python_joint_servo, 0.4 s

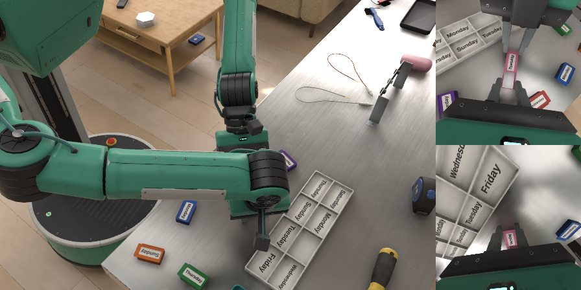R joints 87 27 -98 57 -76 82 85, 744 -214 18, -12 17 -98, -84 -55 0, 27. L joints 89 8 -106 76 -97 39 17, 695 -137 18, 32 -48 -81, -84 -54 -1, 30. Torso joints 594. Camera 858 -608 727, -29 58 -76, 90 43 -1
right.servo_j([1.519, 0.466, -1.703, 0.986, -1.319, 1.432, 1.479])
right.gripper.move(0.027)
left.servo_j([1.559, 0.138, -1.858, 1.326, -1.699, 0.681, 0.292])
left.gripper.move(0.030)
torso.move(0.594)

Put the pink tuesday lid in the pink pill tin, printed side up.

right.servo_j([1.531, 0.465, -1.696, 0.944, -1.312, 1.458, 1.442])
right.gripper.move(0.021)
left.servo_j([1.559, 0.139, -1.858, 1.327, -1.699, 0.681, 0.291])
left.gripper.move(0.023)
